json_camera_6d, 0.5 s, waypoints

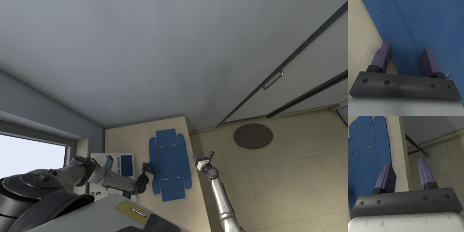R 167 281 917, -37 -42 83, 91 -1 41, 46. L -145 355 904, 37 -33 87, 90 36 -25, 60. Base. Head 23 69. Camera 997, 0 -36 -93
{"right": {"position": [0.167, 0.281, 0.917], "rotation": [0.164, -0.909, -0.384, 0.914, -0.007, 0.406], "gripper": 0.046}, "left": {"position": [-0.145, 0.355, 0.904], "rotation": [0.230, -0.873, -0.429, 0.899, 0.359, -0.249], "gripper": 0.060}, "base": [0.000, 0.000, 0.000], "head": [0.405, 1.201]}

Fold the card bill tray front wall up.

{"right": {"position": [0.167, 0.281, 0.917], "rotation": [0.164, -0.909, -0.384, 0.914, -0.007, 0.406], "gripper": 0.046}, "left": {"position": [-0.125, 0.351, 0.905], "rotation": [0.223, -0.875, -0.429, 0.903, 0.351, -0.247], "gripper": 0.060}, "base": [0.000, 0.000, 0.000], "head": [0.404, 1.200]}
